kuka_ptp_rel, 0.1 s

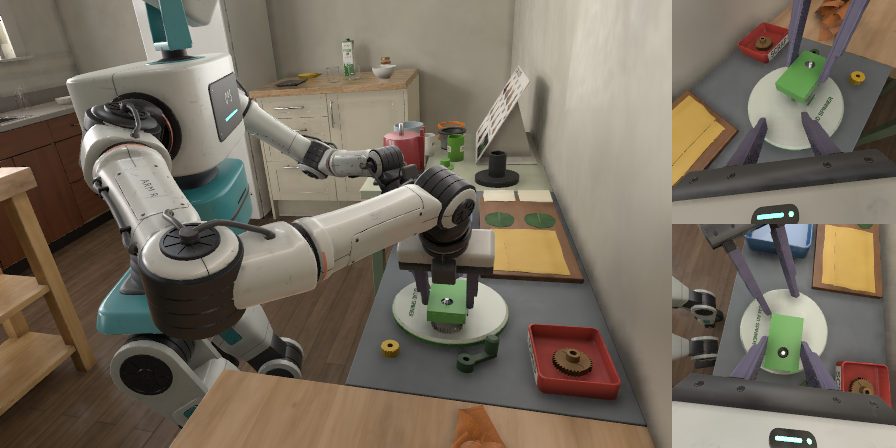R joints 64 59 -70 97 -85 67 -41, 498 -219 62, 13 45 -88, 96 -28 0, 59. L joints 46 13 -61 91 -131 61 -3, 508 -112 31, 30 -61 -74, -90 -44 0, 64. Torso joints 327. Base. Camera 354 -838 497, -4 91 -42, 99 0 -10

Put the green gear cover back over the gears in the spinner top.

R: PTP_REL {A1 -0.22, A2 0.04, A3 -0.08, A4 0.04, A5 -0.11, A6 -0.25, A7 -0.06}
R: GRIP(49.3)
L: GRIP(64.4)
